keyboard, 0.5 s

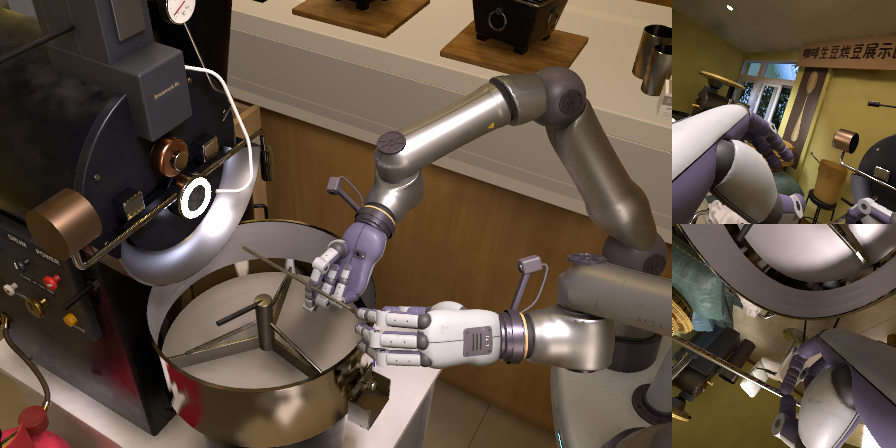R -36 686 655, -51 -32 -80, -15 95 -28, 0, tips 17 42 113, 24 57 113, 5 31 79, -11 28 70. L 58 641 567, -79 36 49, 61 46 64, 40, tips 17 -23 137, 25 -79 138, 6 -80 138, -14 -80 134. Camera 1293, 0 65 76, 100 -1 0

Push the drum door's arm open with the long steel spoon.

R> a33 r10 s19 k6 e2 l2 L> f3 w1 i2 q6 l3 x1
